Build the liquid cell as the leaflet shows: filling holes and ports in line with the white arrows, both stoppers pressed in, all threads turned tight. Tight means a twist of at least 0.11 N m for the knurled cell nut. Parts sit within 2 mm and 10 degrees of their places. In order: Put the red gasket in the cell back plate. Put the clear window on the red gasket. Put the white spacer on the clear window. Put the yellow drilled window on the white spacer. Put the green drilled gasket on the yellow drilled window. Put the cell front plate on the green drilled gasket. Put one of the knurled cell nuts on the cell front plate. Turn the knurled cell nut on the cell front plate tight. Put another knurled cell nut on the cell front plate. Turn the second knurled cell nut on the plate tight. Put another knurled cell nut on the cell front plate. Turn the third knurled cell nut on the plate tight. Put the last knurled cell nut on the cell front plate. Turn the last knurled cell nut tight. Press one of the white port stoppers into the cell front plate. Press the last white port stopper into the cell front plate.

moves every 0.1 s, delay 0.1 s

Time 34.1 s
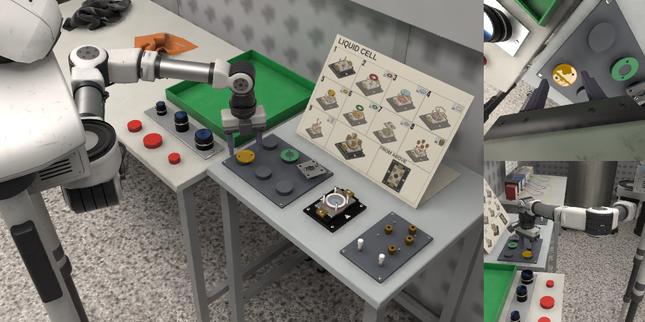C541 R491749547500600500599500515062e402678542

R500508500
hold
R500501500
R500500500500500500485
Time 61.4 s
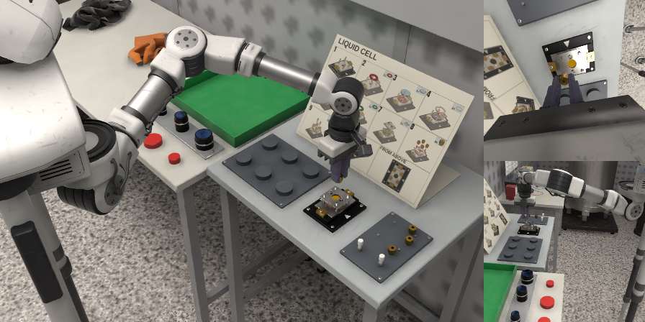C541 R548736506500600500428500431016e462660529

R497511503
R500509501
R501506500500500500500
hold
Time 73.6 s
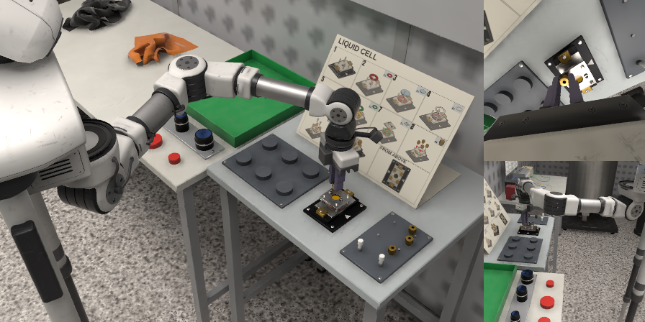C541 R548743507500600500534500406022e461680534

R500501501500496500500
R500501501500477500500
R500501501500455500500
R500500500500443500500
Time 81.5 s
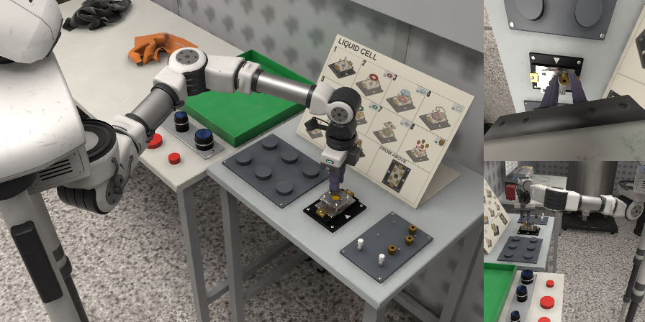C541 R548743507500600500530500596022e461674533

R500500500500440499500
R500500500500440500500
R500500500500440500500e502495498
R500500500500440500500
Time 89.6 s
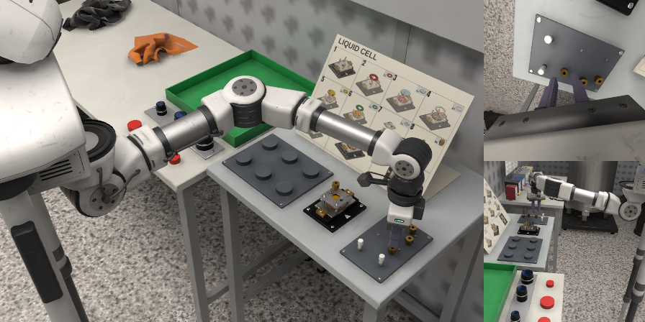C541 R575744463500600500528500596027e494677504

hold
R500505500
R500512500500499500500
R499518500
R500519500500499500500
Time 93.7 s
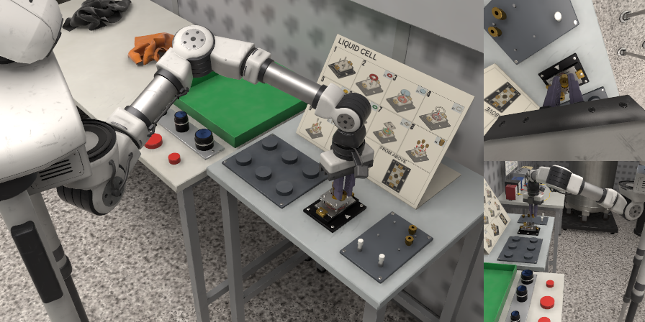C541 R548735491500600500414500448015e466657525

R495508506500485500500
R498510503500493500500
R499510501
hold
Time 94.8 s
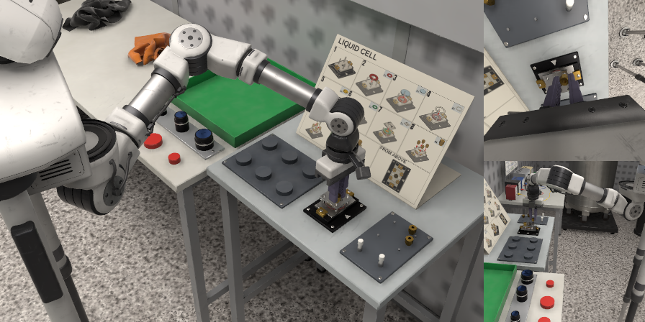C541 R547740493500600500422500437015e465658526

R500506500
R500505500
R500504500
hold
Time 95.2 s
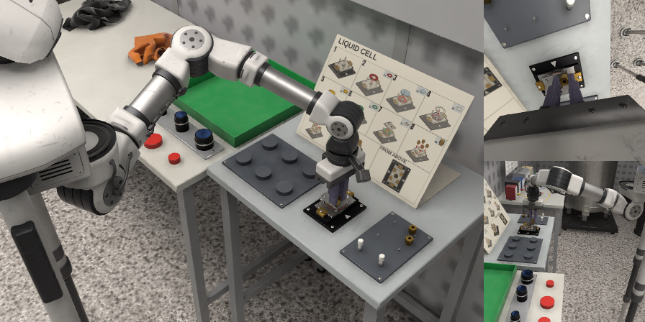C541 R547742493500600500422500437015e466659526

hold
R500501500500522500500
R500501500500545500500
R500501500500558500500
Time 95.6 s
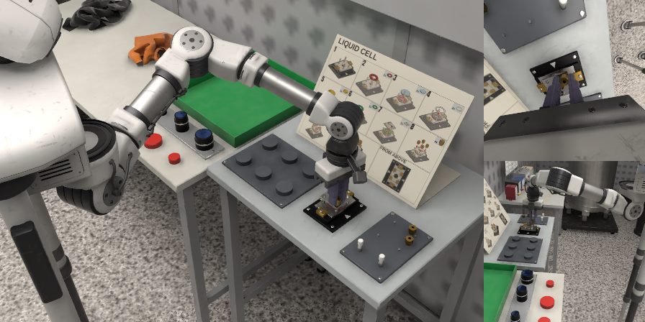C541 R547742493500600500404500471015e466660527

R500501500500559500500
R500501500499559500500
R500501500499559500500
R500501500500559500500
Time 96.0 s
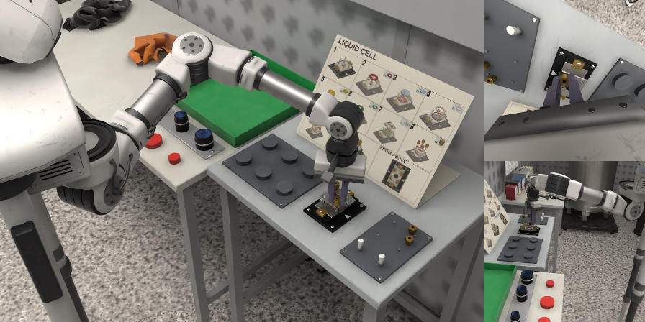C541 R547742493500600500409500541015e465665529

R500501500500558500500
R500501500500558500500
R500501500500559500500
R500501500500559500500
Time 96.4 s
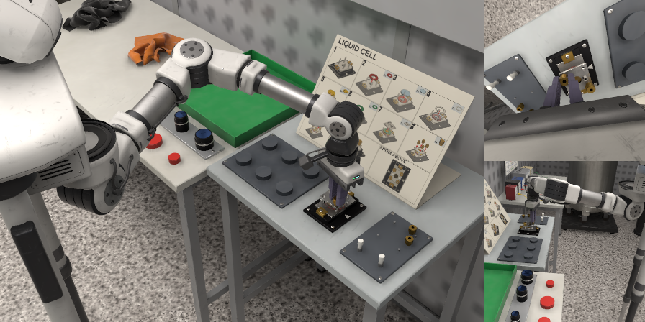C541 R547742493500600500467500595015e465669530

R500501500500559501500
R501501500500559501500
R501501500500559500500
R501501500500558500500
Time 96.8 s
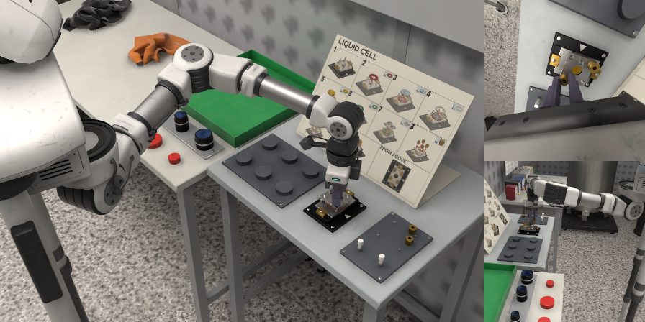C541 R547743493500600500547500588015e465672531

R501500500500558500500
R501500500500559500500
R501500500499559500500
R501500500499559500500
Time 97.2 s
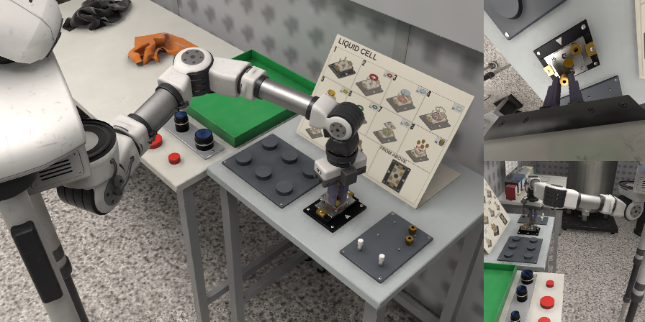C541 R547743493500600500596500526015e465675531

R501500500500558500500
R501500500500558500500
R501500500500559500500
R501500500500559500500
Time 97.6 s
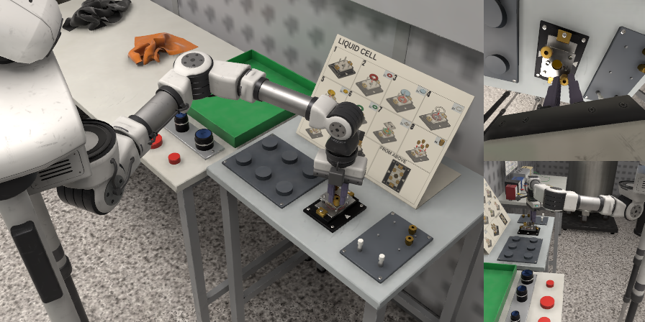C541 R547743493500600500585500448015e465678532

R501500500500559500500
R501500500500558500500
R501500500500558500500
R501500500500559500500
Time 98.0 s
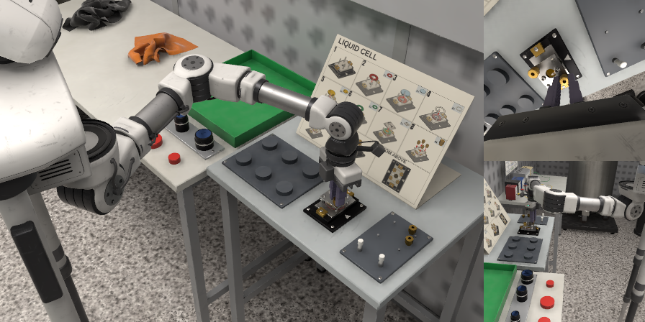C541 R546743493500600500521500402015e465680532

R501500500500555500510
R501500500500536500507
R501500500500515500500
hold
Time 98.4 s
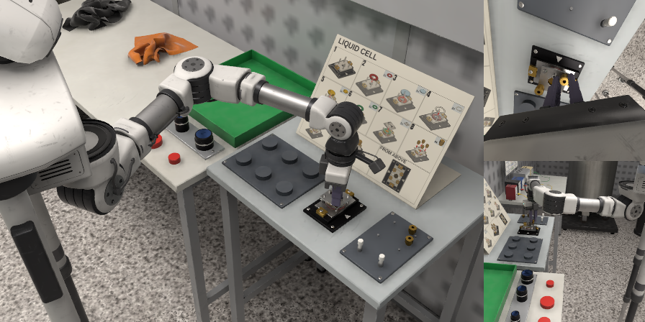C541 R546743493500600500469500405016e465681532

hold
hold
R500500500500496500500
R500500500500478500500
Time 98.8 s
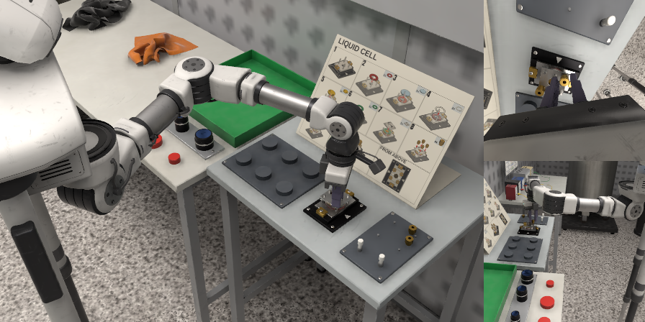C541 R547743493500600500470500405022e465681532

R500500500500457500500
R500500500500445500500e500499500
R500500500500443500500
R500500500500443500500
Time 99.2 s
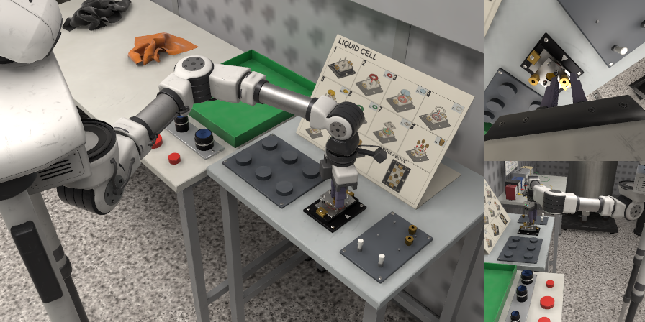C541 R547743493500600500536500407022e465680532

R500500500500443500500
R500500500500443500500
R500500500500443500500
R500500500500443500500
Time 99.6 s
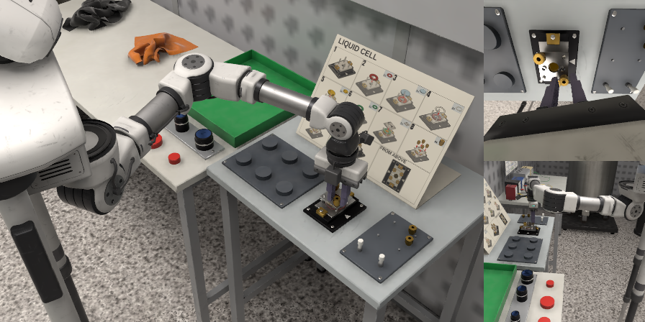C541 R547743493500600500592500460022e465678532

R500500500500443500500
R500500500500443500500
R500500500500443500500
R500500500500443500500
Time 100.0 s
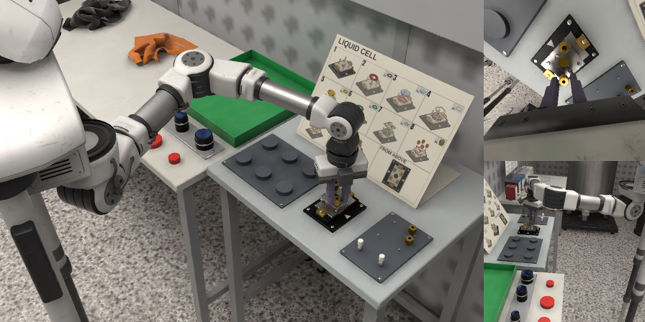C541 R547743493500600500593500538022e465675531

R500500500500443500500
R500500500501443500500
R500500500501443500500
R500500500500443500500
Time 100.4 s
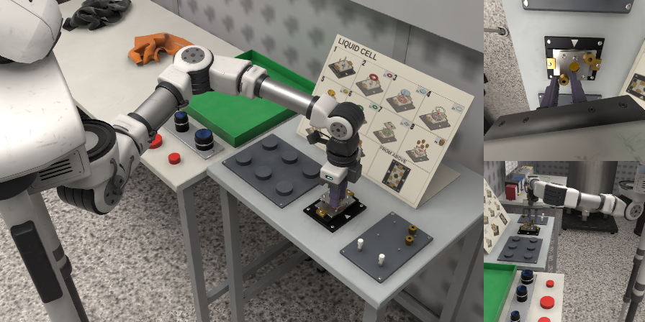C541 R547743493500600500538500592022e465672530

R500500500500442499500e500496499
R500500500500442500500
R499500500500443500500
R500500500500443500500
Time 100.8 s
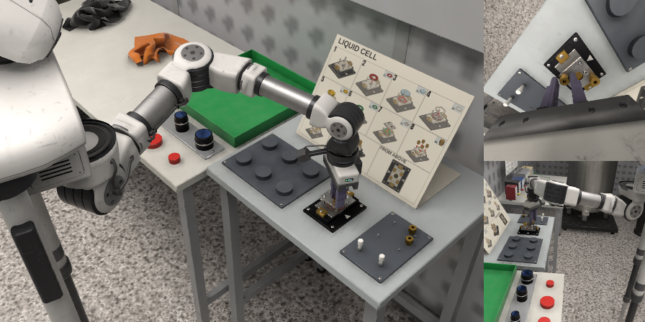C541 R547743493500600500460500592022e465670530

R500500500501443500500
R500500500501443500500
R500500500500443500500
R500499500500443499500
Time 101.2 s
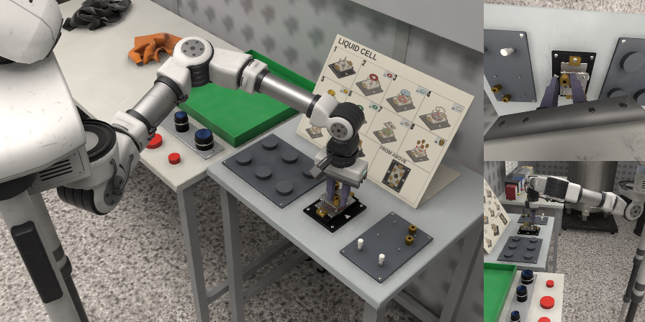C541 R547743493500600500407500536022e465666529

R500500500500443500500
R500500500500443500500
R499501500500443500500
R500500500501443500500
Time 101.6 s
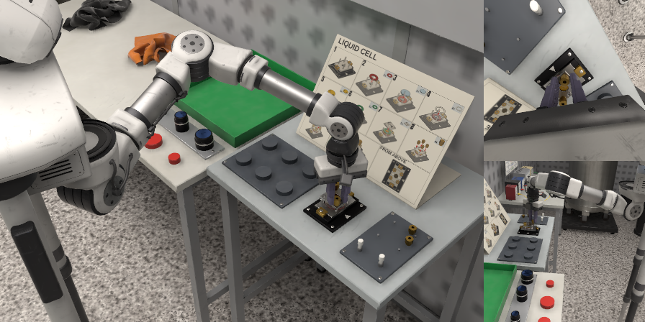C541 R547743493500600500409500458022e465661527

R500500500500446500500
R500499500500465500500
R499500500500485500500
hold
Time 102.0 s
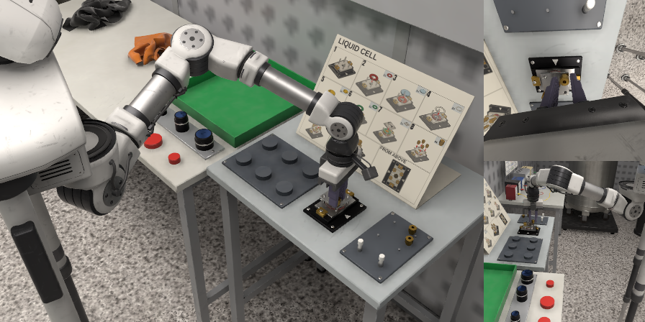C541 R547743493500600500441500419022e466657525

R501500500500500500486
hold
R500500500
hold
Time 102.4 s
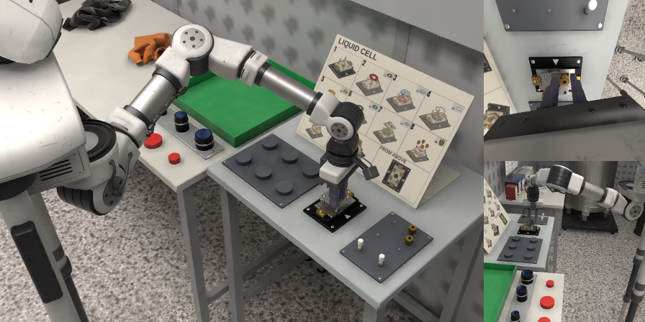C541 R547743493500600500441500419022e466657525

hold
hold
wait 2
R500500500500523500500
R500500500500547500500
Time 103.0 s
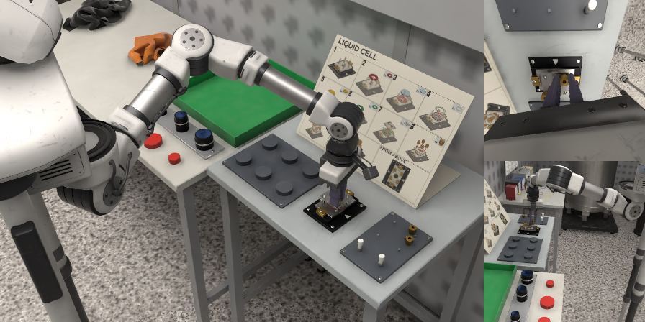C541 R547743493500600500440500420016e466658525

R500500500500559500500
R500500500500560500500
R500500500500560500500e499516507
R500500500500560500500
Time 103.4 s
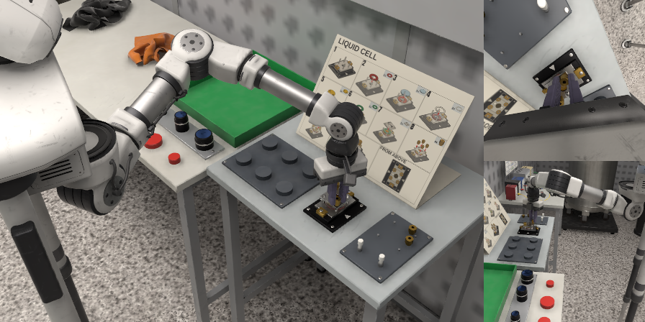C541 R547743493500600500401500488016e465663528

R500499500500560501500
R500499500500560501500
R501499500499560500500
R501499500499560500500
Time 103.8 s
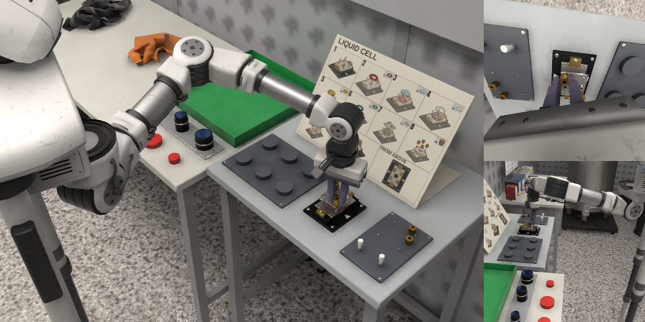C541 R547743493500600500424500565016e465668530

R501499500500560500500
R501499500500560500500
R501499500500560500500
R501499500500560500500
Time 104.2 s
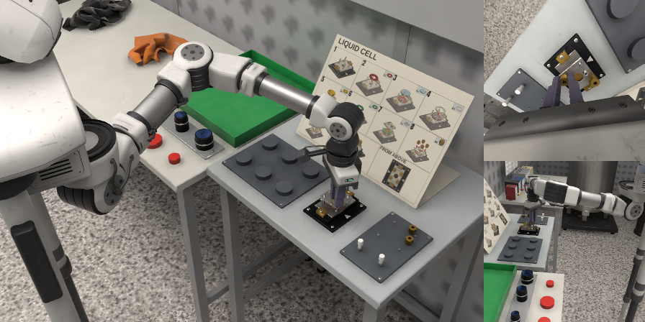C541 R547743493500600500498500600016e465672531

R501499500500560500500
R501499500499560500500
R501499500499560500500
R501499500500560500500
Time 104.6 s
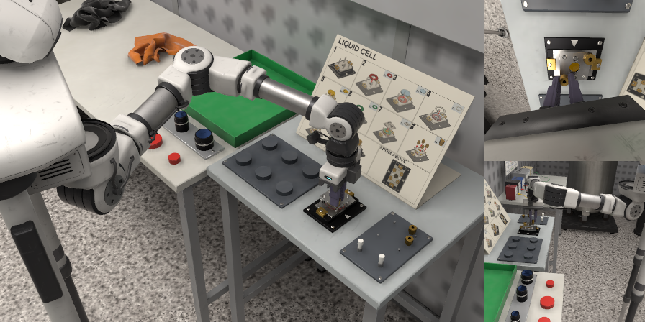C541 R547743493500600500573500569016e465675531

R501499500500561500500
R501499500500561500500
R501499500500560500500
R501499500500560500500
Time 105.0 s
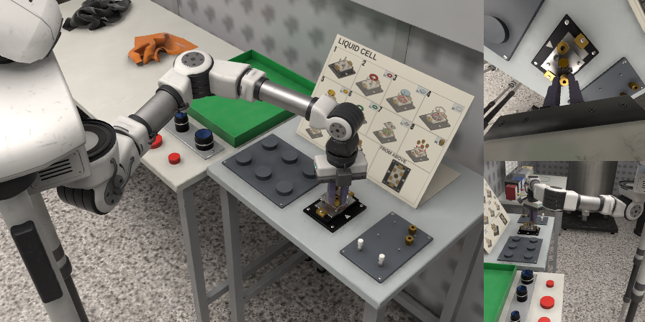C541 R547743493500600500600500492016e465677532

R501499500500560500500
R501499500500556501510
R501498500500537501507
hold
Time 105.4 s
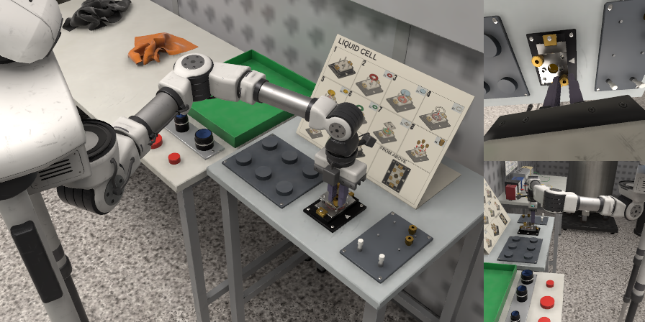C541 R547743493500600500564500423016e465679532

R500499500500503500500
R499501500500496500500
R500501500500477500500
R500500500500455500500
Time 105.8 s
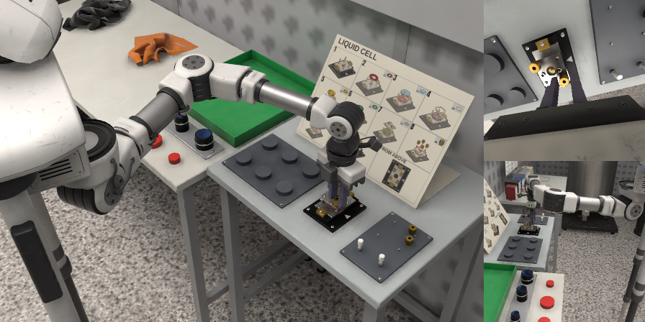C541 R547743493500600500563500422023e465679532

R500500500500443500500
R500500500500440500500
R500500500500440499500e499497500
R500500500500440499500
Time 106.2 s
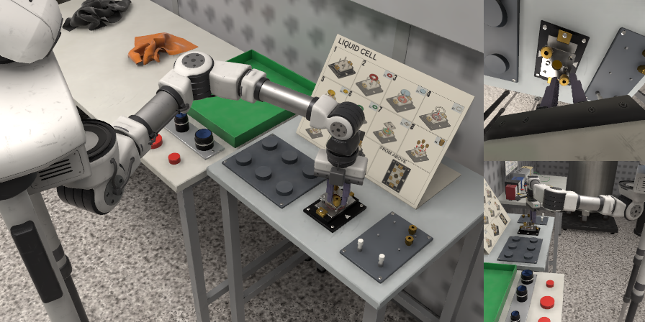C541 R547743493500600500599500489023e465677532

R500500500500440500500
R500500500500439500500
R500500499500440500500
R500500500500440500500
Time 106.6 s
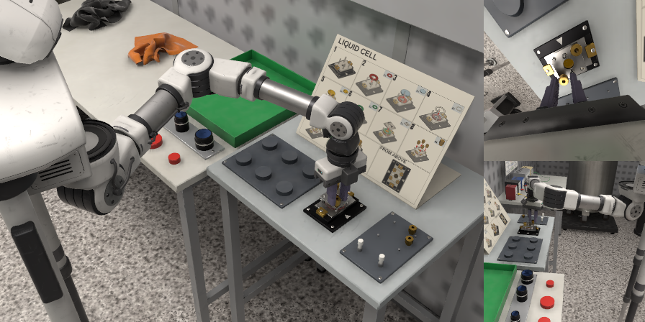C541 R547743493500600500575500566023e465674531

R500500500500440500500
R499500500500440500500
R500500500500440500500
R500500500501440500500
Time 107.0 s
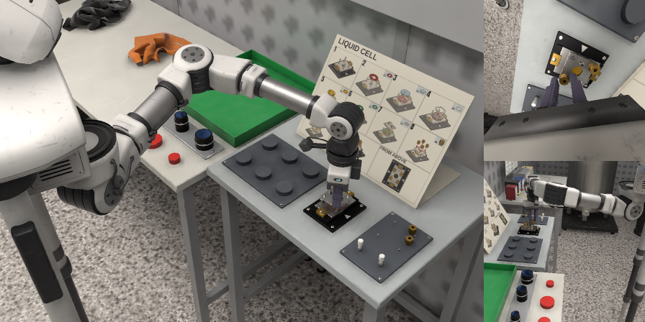C541 R547743493500600500501500600023e465671530

R500500500501440500500
R500500500500440500500e500493498
R500500500500440500500
R500500500500440500500
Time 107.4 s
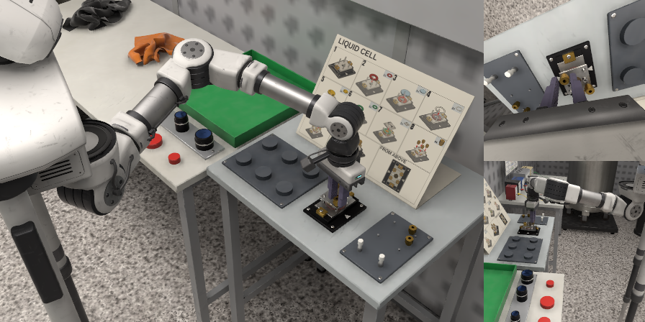C541 R547743493500600500427500568023e465668529

R500499500501440500500
R499500500500440500500
R500500500500440500500
R500500500500440500500e501490496
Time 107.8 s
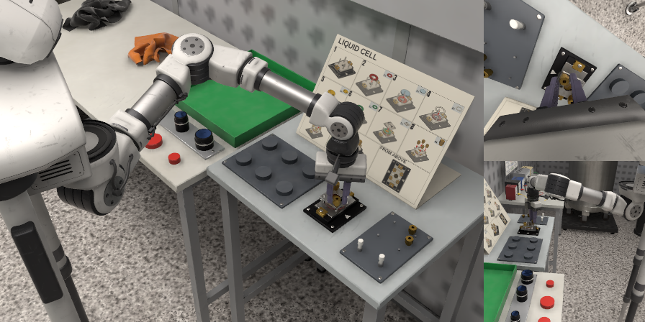C541 R547743493500600500400500491023e465663527

R500500500501440500500
R500500500501444500486
R500500500500463500500
R500500500500484500500
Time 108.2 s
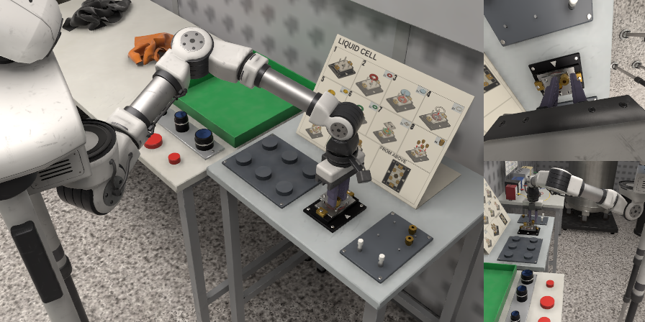C541 R547743493500600500436500423023e466658525

hold
hold
hold
R500500500500501500493
hold
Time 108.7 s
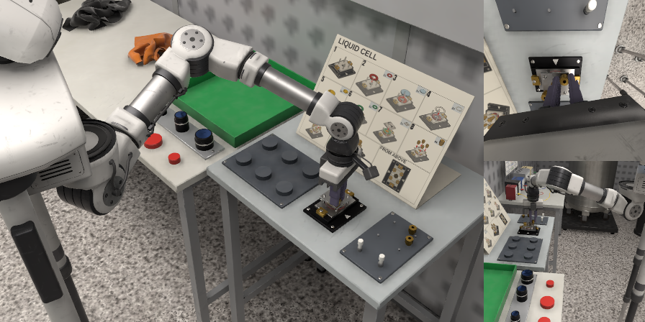C541 R547743493500600500441500419015e466658525

R500500500500500500500
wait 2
R500500500500523500500
R500500500500547500500
R500500500500559500500
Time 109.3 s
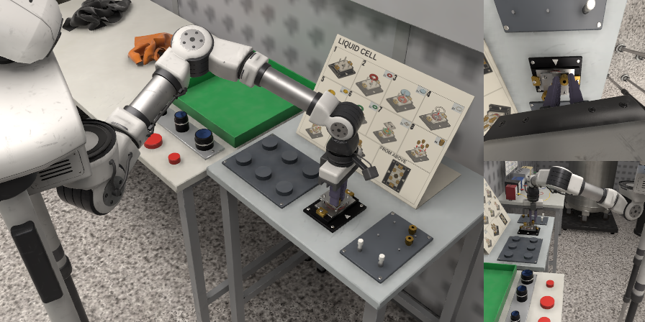C541 R547743493500600500426500432015e466660526

R500500500500560500500
R500500500499560500500
R500500500499560500500
R500500500500560500500
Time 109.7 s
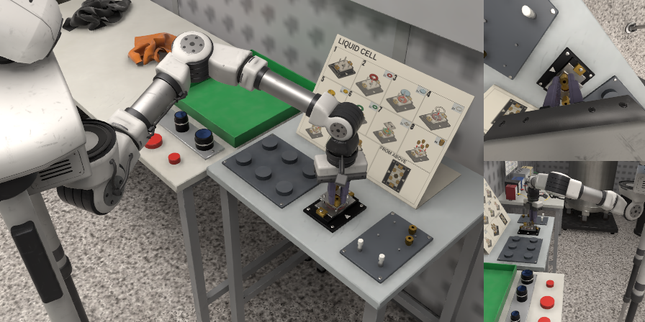C541 R547743493500600500400500509015e465665528

R500500500500560500500
R501500500500560500500
R501500500500560500500
R501500500500560500500
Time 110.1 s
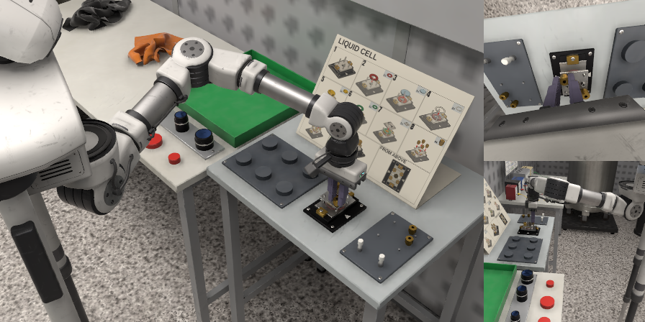C541 R547743493500600500440500580015e465669530

R501500500500560500500
R501500500500560500500
R501499500500560500500
R501499500500560500500
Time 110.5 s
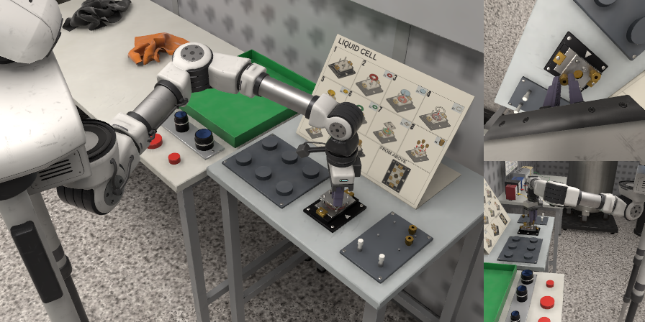C541 R546743493500600500519500598015e465672531

R501499500500560500500
R501499500500560500500
R501499500500560500500
R501499500500560500500
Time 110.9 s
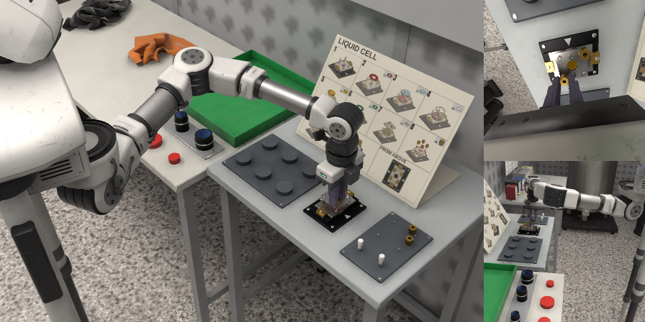C541 R547743493500600500585500552015e465675531

R501499500500560501500
R501499500500561501500
R501499500500561500500
R501499500499560500500
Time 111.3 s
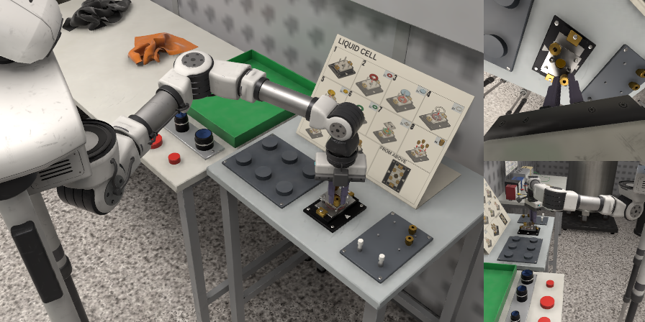C541 R547743493500600500596500471015e465678532

R501499500499556500510
R501499500500537500507
hold
hold
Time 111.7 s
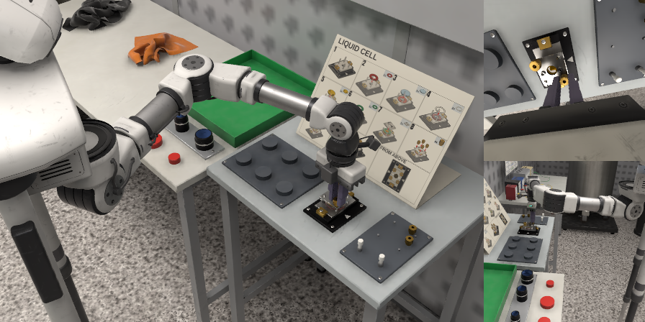C541 R547743493500600500560500420021e465679532

R500500500500496500500
R500500500500477500500
R499500500500455500500e500500500
R499500499500443500500
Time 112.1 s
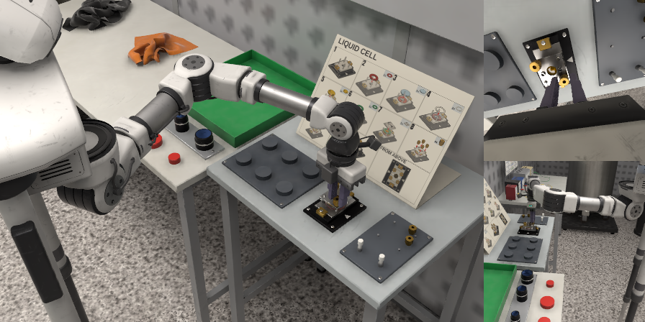C541 R547743493500600500581500441022e465679532

R500500500500440500500
R500500500500440500500
R500500500500440500500
R500500500500440499500
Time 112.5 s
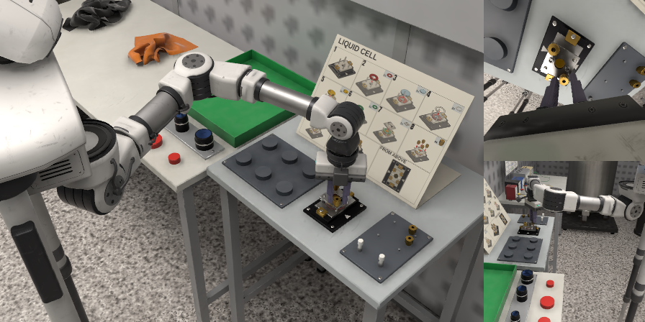C541 R547743493499600500600501510022e465677532

R500500500500440499500
R500500500500440500500
R500500500500440500500
R500500500500440500500
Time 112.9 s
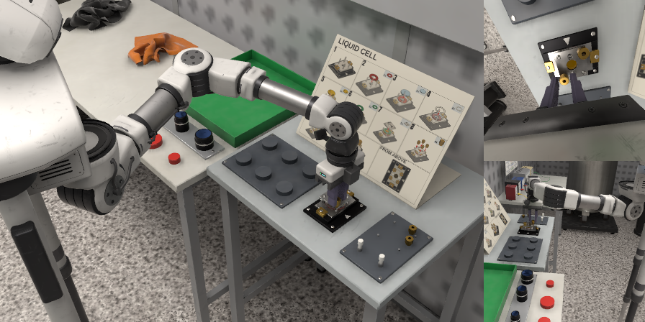C541 R547743493500600500560500580022e465674531

R500500500500440500500
R500500500500440500500
R500500500501440500500
R500500500500440500500
